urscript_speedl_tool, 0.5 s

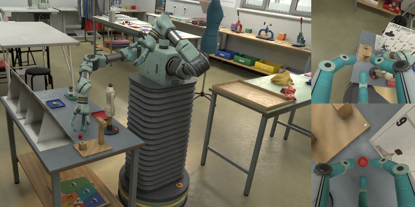R -366 828 1527, -1 94 -34, -85 17 50, 39, tips 0 -27 147, 24 14 147, -24 14 147. L -78 383 1444, -55 77 -34, -84 -49 24, 32, tips 0 24 146, 21 -12 146, -21 -12 146. Base. Camera 882, 3 38 92, 100 -8 0

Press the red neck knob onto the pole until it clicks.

speedl(in_tool([-0.002, 0.001, 0.043, 0.00, 0.00, 0.00]), a=5) # right
rq_move(185) # right
set_thumb([0.000, 0.000, 0.000]) # right
set_index([0.000, 0.000, 0.000]) # right
set_middle([0.000, 0.000, 0.000]) # right
speedl(in_tool([0.000, 0.000, 0.000, 0.00, 0.00, 0.00]), a=5) # left
rq_move(197) # left
set_thumb([0.000, 0.000, 0.000]) # left
set_index([0.000, 0.000, 0.000]) # left
set_middle([0.000, 0.000, 0.000]) # left
set_base([0.000, 0.000, 0.000])
